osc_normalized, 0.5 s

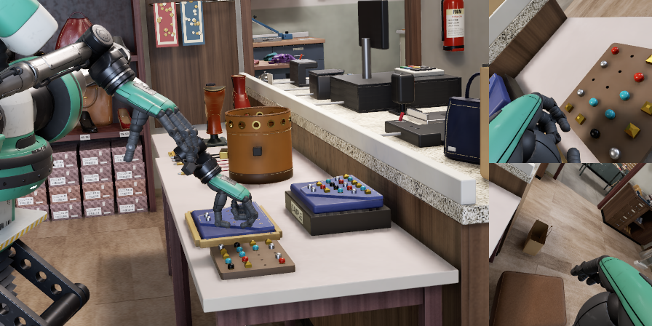R 408 -125 330, 0 0 -100, 100 0 0, 96, tips 15 -12 123, 21 106 124, 4 106 125, -13 107 122, -28 104 102. L 445 357 51, -1 -1 -100, -100 1 1, 12, tips 17 -28 107, 17 -66 107, 6 -44 74, -10 -40 66, -22 -40 59. Camera 790 -1491 590, -16 97 -20, 99 16 -6

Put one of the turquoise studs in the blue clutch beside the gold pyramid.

[0.000, 0.000, 0.000, 0.000, 0.000, 0.000, -1.00, 0.000, 0.000, 0.000, 0.000, 0.000, 0.000, 0.000, 0.000, 0.000, 0.000, 0.000, 0.000, 0.000, 0.000, 0.000, 0.165, -0.515, -0.072, -0.005, 0.008, -0.246, 0.75, 0.000, 0.000, 0.000, 0.000, 0.000, 0.000, 0.000, 0.000, 0.000, 0.000, 0.000, 0.000, 0.000, 0.000, 0.000]
